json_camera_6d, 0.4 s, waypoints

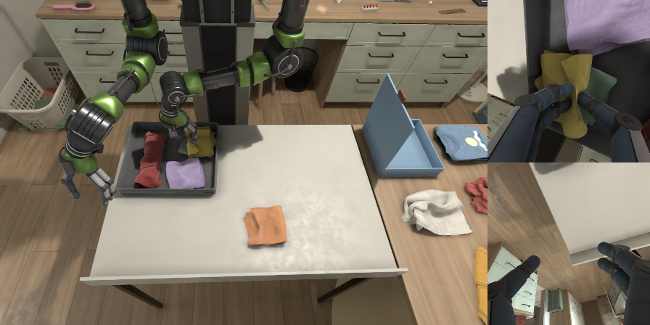R -422 93 770, -1 85 52, 99 10 -14, 77, tips 0 -48 145, 12 46 146, -12 46 146. L -191 -89 1011, 36 51 78, -93 22 29, 1, tips 0 17 144, 12 -1 145, -12 1 145. Base. Camera 868, 3 -55 -83
{"right": {"position": [-0.422, 0.093, 0.770], "rotation": [0.169, -0.515, 0.840, 0.986, 0.100, -0.137], "gripper": 0.077, "thumb": [0.000, -0.048, 0.145], "index": [0.012, 0.046, 0.146], "middle": [-0.012, 0.046, 0.146]}, "left": {"position": [-0.191, -0.089, 1.011], "rotation": [0.030, 0.833, -0.553, -0.932, 0.223, 0.286], "gripper": 0.001, "thumb": [0.000, 0.017, 0.144], "index": [0.012, -0.001, 0.145], "middle": [-0.012, 0.001, 0.145]}, "base": [0.000, 0.000, 0.000]}

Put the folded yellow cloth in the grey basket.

{"right": {"position": [-0.422, 0.094, 0.770], "rotation": [0.168, -0.515, 0.840, 0.986, 0.100, -0.136], "gripper": 0.078, "thumb": [0.000, -0.048, 0.145], "index": [0.012, 0.047, 0.146], "middle": [-0.012, 0.047, 0.146]}, "left": {"position": [-0.203, -0.083, 1.021], "rotation": [0.031, 0.837, -0.546, -0.890, 0.272, 0.367], "gripper": 0.000, "thumb": [0.000, 0.006, 0.139], "index": [0.012, 0.005, 0.141], "middle": [-0.012, 0.008, 0.141]}, "base": [0.000, 0.000, 0.000]}
